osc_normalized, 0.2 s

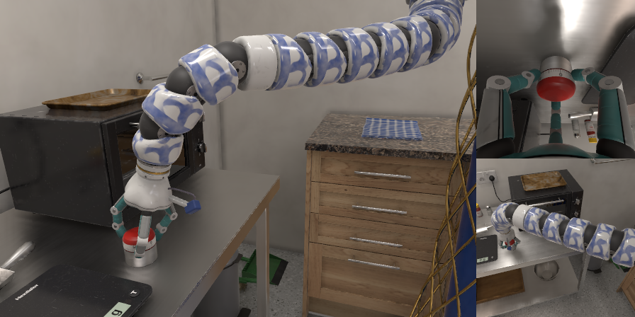R 961 -95 44, 21 -19 -96, 94 32 14, 56, tips 0 -35 145, 30 18 145, -33 20 146. Camera 1031 564 410, -38 -87 -31, -91 40 -3

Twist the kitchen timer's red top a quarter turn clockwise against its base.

[-0.003, 0.003, 0.035, 0.000, 0.000, 0.001, 0.40, 0.000, -0.118, 0.041, 0.147, 0.094, 0.063, -0.174, 0.108, 0.081]
